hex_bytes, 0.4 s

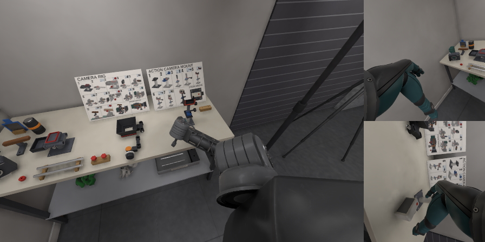R 30 638 557, 57 73 37, -58 5 81, 59, tips 15 -4 124, 15 98 126, 6 43 74, -10 40 66. L -476 295 -128, -12 98 16, 98 14 -12, 96, tips 15 12 123, 21 -106 124, 4 -106 125, -13 -107 122. Base. Head -86 46. Camera 1571, 0 72 69, 100 0 0

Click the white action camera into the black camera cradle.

7227837D07D1D4E7FA62A800800800800800800800800800800800800800800800800800800000800800800800800800800800800800800800800800800800800
